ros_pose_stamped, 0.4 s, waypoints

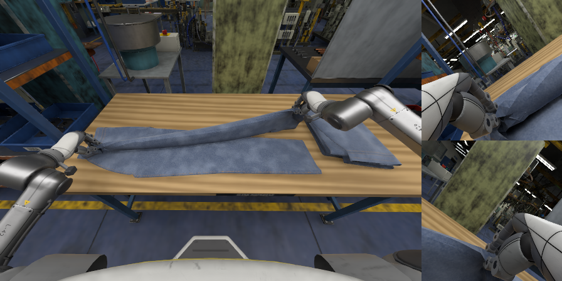R 661 -388 135, 50 0 -87, 87 1 50, 0, tips 17 40 134, 25 54 136, 7 54 136, -11 52 132. L 511 489 58, 50 -1 -87, -87 0 -50, 0, tips 18 -45 133, 26 -56 136, 5 -53 135, -11 -51 132. Base. Head 0 49. Camera 131 0 525, 66 0 -75, 0 -100 0
right_pose: {position: {x: 0.6608, y: -0.3883, z: 0.1354}, orientation: {x: 0.681, y: 0.685, z: 0.184, w: 0.183}}
right_gripper: {position: 0.0000}
right_thumb: {thumb_x: 0.0169, thumb_y: 0.0404, thumb_z: 0.1338}
right_index: {index_x: 0.0255, index_y: 0.0539, index_z: 0.1356}
right_middle: {middle_x: 0.0069, middle_y: 0.0537, middle_z: 0.1356}
right_ring: {ring_x: -0.0110, ring_y: 0.0518, ring_z: 0.1317}
left_pose: {position: {x: 0.5112, y: 0.4887, z: 0.0582}, orientation: {x: -0.683, y: 0.683, z: -0.185, w: 0.180}}
left_gripper: {position: 0.0000}
left_thumb: {thumb_x: 0.0176, thumb_y: -0.0445, thumb_z: 0.1331}
left_index: {index_x: 0.0264, index_y: -0.0563, index_z: 0.1364}
left_middle: {middle_x: 0.0053, middle_y: -0.0534, middle_z: 0.1348}
left_ring: {ring_x: -0.0111, ring_y: -0.0508, ring_z: 0.1317}
base: {forward: 0.0000, left: 0.0000, turn_left: 0.000}
head: {pan: -0.001, tilt: 0.849}

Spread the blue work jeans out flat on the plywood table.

right_pose: {position: {x: 0.6391, y: -0.3892, z: 0.1118}, orientation: {x: 0.681, y: 0.685, z: 0.184, w: 0.184}}
right_thumb: {thumb_x: 0.0229, thumb_y: 0.0834, thumb_z: 0.1088}
right_index: {index_x: 0.0175, index_y: 0.0265, index_z: 0.1205}
right_middle: {middle_x: 0.0055, middle_y: 0.0395, middle_z: 0.1267}
left_pose: {position: {x: 0.5110, y: 0.4904, z: 0.0580}, orientation: {x: -0.683, y: 0.683, z: -0.184, w: 0.181}}
left_thumb: {thumb_x: 0.0233, thumb_y: -0.0846, thumb_z: 0.1092}
left_index: {index_x: 0.0176, index_y: -0.0276, index_z: 0.1212}
left_middle: {middle_x: 0.0049, middle_y: -0.0406, middle_z: 0.1272}
base: {forward: -0.0001, left: 0.0000, turn_left: 0.000}
head: {pan: -0.002, tilt: 0.849}
